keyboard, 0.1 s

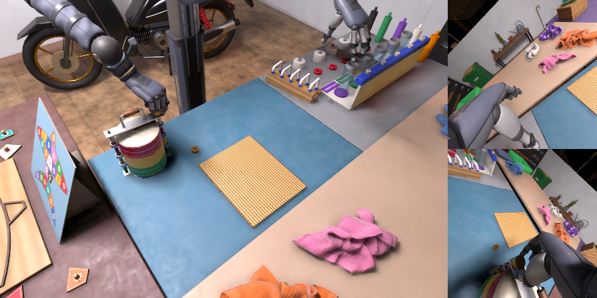R -207 591 663, 0 100 0, 96 0 -29, 15, tips 16 26 124, 15 66 125, 7 45 69, -10 42 62, -22 41 56. L 341 425 747, 0 100 0, -56 0 83, 96, tips 15 12 123, 21 -106 124, 4 -106 125, -13 -107 122, -28 -104 102. Base. Camera 818, 1 76 65, 100 -1 0

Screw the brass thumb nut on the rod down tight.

R> z5 thumb -2 0 0 index 2 0 0
